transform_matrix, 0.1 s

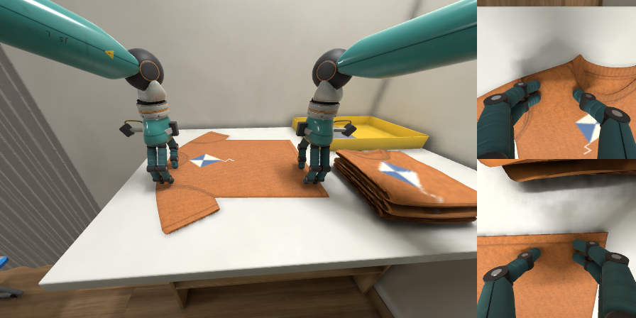R 551 -182 820, 0 0 -100, -100 -1 0, 49, tips 0 -34 146, 12 33 147, -12 33 147. L 552 183 820, 1 -1 -100, 100 1 1, 50, tips 0 34 146, 12 -33 146, -12 -33 146. Base. Head 0 30. Camera 199 0 1060, 87 0 -50, 0 -100 0
right matrix: 0.015 -1.000 -0.001 0.551 -1.000 -0.015 0.004 -0.182 -0.004 0.001 -1.000 0.820; gripper: 0.049; thumb: 0.000 -0.034 0.146; index: 0.012 0.033 0.147; middle: -0.012 0.033 0.147
left matrix: -0.012 1.000 0.008 0.552 1.000 0.012 -0.006 0.183 -0.006 0.008 -1.000 0.820; gripper: 0.050; thumb: 0.000 0.034 0.146; index: 0.012 -0.033 0.146; middle: -0.012 -0.033 0.146
base: 0.000 0.000 0.000
head: 0.000 0.524

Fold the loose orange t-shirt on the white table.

right matrix: 0.015 -1.000 -0.001 0.551 -1.000 -0.015 0.004 -0.181 -0.004 0.001 -1.000 0.816; gripper: 0.050
left matrix: -0.012 1.000 0.007 0.552 1.000 0.012 -0.006 0.183 -0.006 0.007 -1.000 0.817
